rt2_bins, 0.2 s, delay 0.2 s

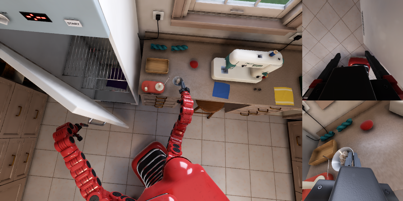R 500 -658 842, 65 -55 -52, -76 -44 -48, 5. L 696 189 867, 0 0 -100, 19 -98 0, 80. Camera 351 -179 2010, 17 -15 -97, -64 -77 1

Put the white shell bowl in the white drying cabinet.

0 149 142 149 128 128 140 255 128 128 128 128 128 128 0
